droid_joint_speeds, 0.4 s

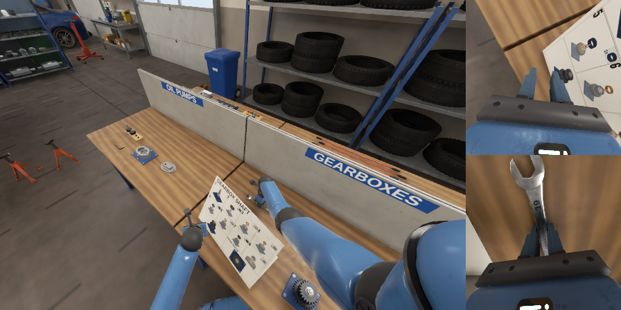R joints 5 34 32 0 -66 134, 585 -259 15, 0 0 -100, 66 -75 0, 19. L joints -26 -12 108 -18 -66 -148, 463 101 138, 57 3 -82, 6 -100 0, 30. Torso joints 839. Base. Camera 110 -13 947, 69 -11 -71, -16 -99 0

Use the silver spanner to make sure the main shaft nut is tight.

[0.00, 0.00, 0.00, 0.00, 0.00, 0.00, 0.60, 0.00, 0.00, 0.00, 0.00, 0.00, 0.00, 0.68, 0.000, 0.000, 0.000, 0.000]
